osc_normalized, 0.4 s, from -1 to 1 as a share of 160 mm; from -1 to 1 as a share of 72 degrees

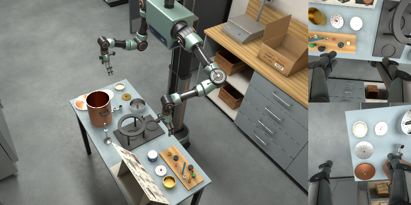R 432 -237 1034, 0 0 -100, 0 100 0, 126, tips 0 -75 146, 12 74 147, -12 74 147. L 349 479 1028, 0 0 -100, 8 -100 0, 110, tips 0 64 146, 12 -63 147, -12 -63 147. Base. Camera 984 1312 2363, -37 -57 -73, -86 52 3

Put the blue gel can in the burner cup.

[0.000, 0.000, 0.000, 0.000, 0.000, 0.000, -1.00, 0.000, 0.000, 0.000, 0.000, 0.000, 0.000, 0.000, 0.000, 0.000, 0.242, 0.071, -0.341, 0.004, -0.007, 0.239, -0.41, 0.000, -0.052, 0.001, 0.000, 0.050, 0.000, 0.000, 0.050, 0.000, 0.000, 0.000, 0.000]
